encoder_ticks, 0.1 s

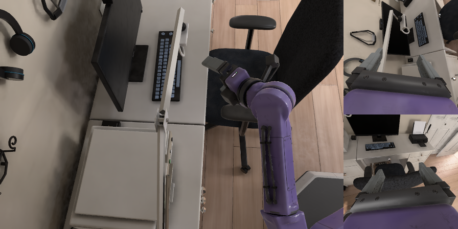R joints 151 93 50 129 67 55 -14, 525 -288 1211, 81 35 -46, 51 -80 30, 94. L joints 127 80 86 113 56 77 -66, 566 357 1304, 86 -6 -50, -50 -19 -84, 94. Torso joints 791. Camera 243 690 2007, 40 -21 -89, -63 -77 -10
3762,3110,2612,3518,2815,2677,1886,94,3488,2959,3024,3334,2690,2919,1301,94,791

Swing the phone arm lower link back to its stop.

3761,3110,2612,3517,2815,2676,1886,94,3468,2926,2984,3356,2488,2900,1398,94,791
